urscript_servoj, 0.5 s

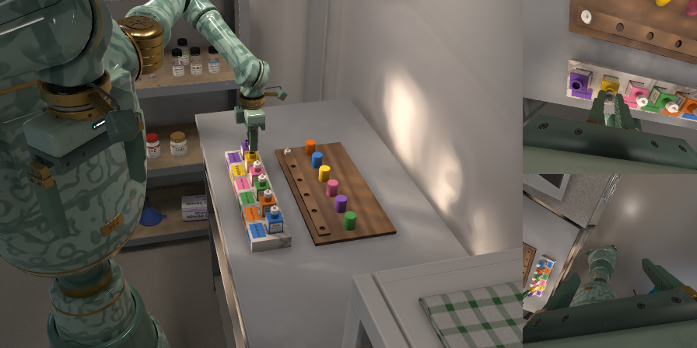R joints 137 39 -103 95 -101 128 -170, 408 -202 500, 0 0 -100, 0 -100 0, 110. L joints 83 119 -114 130 92 -73 80, 162 489 114, 0 -1 -100, 71 -71 0, 18. Torso joints 434. Base. Camera 822 -502 879, -44 68 -59, 84 54 0
servoj([2.3936, 0.6882, -1.8003, 1.6613, -1.7658, 2.2417, -2.9730]) # right
rq_move(0) # right
servoj([1.4550, 2.0787, -1.9924, 2.2755, 1.6014, -1.2758, 1.3982]) # left
rq_move(213) # left
set_torso([0.434])
set_base([0.000, 0.000, 0.0000])

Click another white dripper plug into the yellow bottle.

servoj([1.4548, 2.0651, -2.0229, 2.2636, 1.5704, -1.2444, 1.3983]) # left
rq_move(255) # left
set_base([0.000, 0.000, -0.0001])
